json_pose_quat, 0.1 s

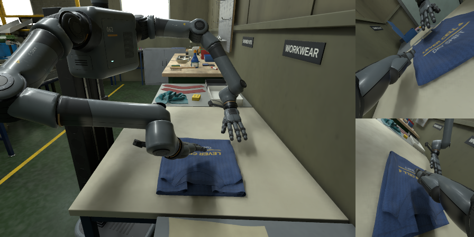R 459 -211 847, 5 14 -99, 20 97 15, 28, tips 58 103 74, 33 142 97, 6 153 102, -22 145 97. L 583 97 827, 12 -22 -97, -32 91 -25, 28, tips 59 -103 74, 33 -143 97, 6 -153 101, -22 -144 97. Base. Camera 639 -751 1268, -31 87 -39, 94 34 -1
{"right": {"position": [0.459, -0.211, 0.847], "rotation": [0.017, 0.102, 0.992, 0.073], "gripper": 0.028, "thumb": [0.058, 0.103, 0.074], "index": [0.033, 0.142, 0.097], "middle": [0.006, 0.153, 0.102], "ring": [-0.022, 0.145, 0.097]}, "left": {"position": [0.583, 0.097, 0.827], "rotation": [0.042, -0.169, 0.977, -0.120], "gripper": 0.028, "thumb": [0.059, -0.103, 0.074], "index": [0.033, -0.143, 0.097], "middle": [0.006, -0.153, 0.101], "ring": [-0.022, -0.144, 0.097]}, "base": [0.000, 0.000, 0.000]}

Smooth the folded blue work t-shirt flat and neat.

{"right": {"position": [0.468, -0.228, 0.854], "rotation": [0.017, 0.115, 0.991, 0.073], "middle": [0.006, 0.153, 0.101], "ring": [-0.022, 0.144, 0.097]}, "left": {"position": [0.568, 0.114, 0.838], "rotation": [0.035, -0.179, 0.978, -0.106], "thumb": [0.058, -0.103, 0.074], "index": [0.033, -0.142, 0.097], "middle": [0.006, -0.153, 0.102]}}
